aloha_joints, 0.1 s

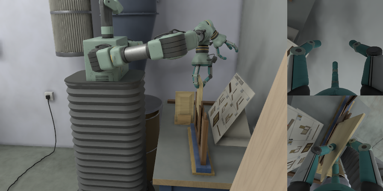R joints 103 27 -91 94 -134 135 17, 507 -161 299, -1 -22 -97, -100 1 1, 29, tips 0 -5 145, 26 17 147, -26 17 146. L joints 84 36 -55 78 75 -104 -49, 738 334 387, 71 19 -68, 17 89 42, 82, tips 0 49 147, 42 -25 147, -42 -25 147. Torso joints 367. Base. Camera 382 -1265 600, -13 94 -31, 99 13 -2
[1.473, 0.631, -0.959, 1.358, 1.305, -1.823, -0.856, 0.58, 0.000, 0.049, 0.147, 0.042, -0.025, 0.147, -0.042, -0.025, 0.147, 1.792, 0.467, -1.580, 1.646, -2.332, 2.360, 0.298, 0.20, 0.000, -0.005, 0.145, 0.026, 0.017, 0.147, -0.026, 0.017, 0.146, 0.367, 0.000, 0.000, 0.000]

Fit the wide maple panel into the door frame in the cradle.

[1.473, 0.631, -0.959, 1.359, 1.304, -1.824, -0.855, 0.58, 0.000, 0.049, 0.147, 0.042, -0.025, 0.147, -0.042, -0.025, 0.147, 1.710, 0.475, -1.580, 1.679, -2.364, 2.304, 0.351, 0.10, 0.000, 0.007, 0.138, 0.026, 0.008, 0.145, -0.024, 0.007, 0.144, 0.368, 0.000, 0.000, 0.000]
